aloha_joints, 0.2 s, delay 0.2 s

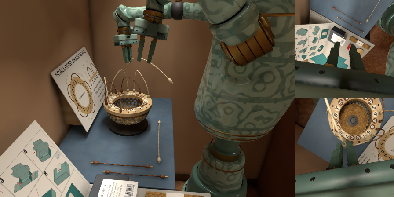R joints 91 33 -92 77 139 -106 -74, 500 -167 304, -20 20 -96, 50 86 7, 11. L joints 143 16 -123 124 144 -86 45, 329 121 416, 11 29 -95, -89 -39 -22, 24. Torso joints 451. Base. Camera 102 841 651, 25 -85 -46, -96 -29 3
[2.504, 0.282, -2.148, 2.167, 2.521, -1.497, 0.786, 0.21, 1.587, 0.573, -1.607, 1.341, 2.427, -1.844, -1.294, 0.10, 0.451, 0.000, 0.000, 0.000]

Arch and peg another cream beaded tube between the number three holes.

[2.504, 0.282, -2.148, 2.167, 2.520, -1.497, 0.787, 0.21, 1.606, 0.634, -1.630, 1.554, 2.412, -1.665, -0.944, 0.00, 0.451, 0.000, 0.000, 0.000]
